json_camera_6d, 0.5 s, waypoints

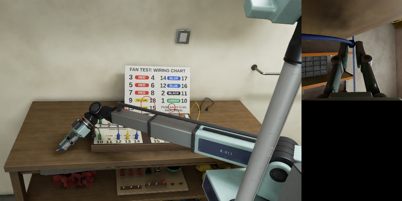R -413 214 1252, -68 72 -18, 63 43 -65, 14. Base. Camera 884, 9 -87 -49
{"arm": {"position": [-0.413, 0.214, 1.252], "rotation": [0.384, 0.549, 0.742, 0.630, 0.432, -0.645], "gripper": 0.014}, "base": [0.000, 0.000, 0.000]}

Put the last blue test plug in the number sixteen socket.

{"arm": {"position": [-0.277, 0.065, 1.201], "rotation": [0.523, 0.144, 0.840, 0.755, 0.380, -0.535], "gripper": 0.000}, "base": [0.000, 0.000, 0.000]}
